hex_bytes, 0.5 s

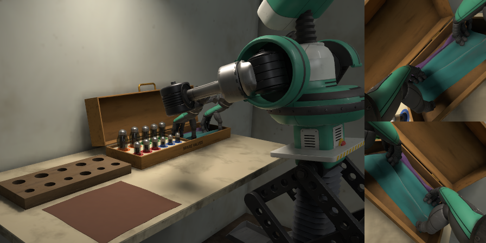R 148 398 1625, 6 100 -5, -89 8 46, 56, tips 15 11 125, 21 82 125, 4 83 125, -13 83 122, -27 84 109. L 29 399 1484, 5 100 -6, 65 -7 -75, 64, tips 15 -7 124, 21 -86 125, 4 -86 125, -12 -87 122, -28 -89 109. Base. Camera 1209, 0 21 98, 100 -2 0

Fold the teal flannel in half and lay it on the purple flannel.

8008008008008008006B48008008008008008007FE7F480080080080080080080080D82B8108008008007D680279E8007FF8688007FF85E7F780086A800803876802800800800
